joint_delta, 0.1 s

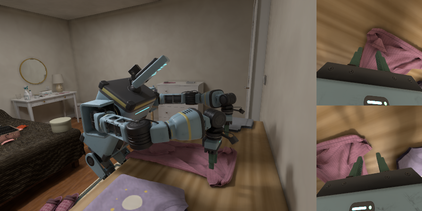R joints 123 27 -84 69 -92 96 -132, 634 -192 898, 1 0 -100, -10 -99 0, 40. L joints 122 19 -81 58 85 -98 49, 659 165 904, 1 0 -100, 17 -99 0, 40. Torso joints 333. Base. Camera 728 -905 1333, -43 87 -24, 90 43 -4

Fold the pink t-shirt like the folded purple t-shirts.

R494501499506497495544500 L495499503500495501566500
